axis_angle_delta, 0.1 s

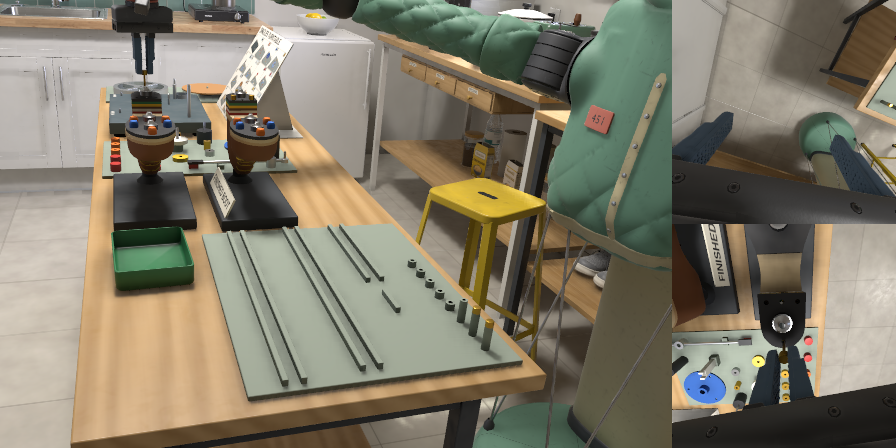R 868 -597 1057, 1 -2 -100, 100 3 1, 10. L 564 562 1157, 0 0 -100, 0 -100 0, 110. Base. Camera 1142 788 1306, -44 -81 -39, -89 45 7

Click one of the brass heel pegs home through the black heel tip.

right position: -0.1 0.0 -0.8; rotation: -0.99 -0.16 0.03 0.4; gripper: 0.0
left position: 0.0 0.0 0.0
base: 0.0 0.0 0.0
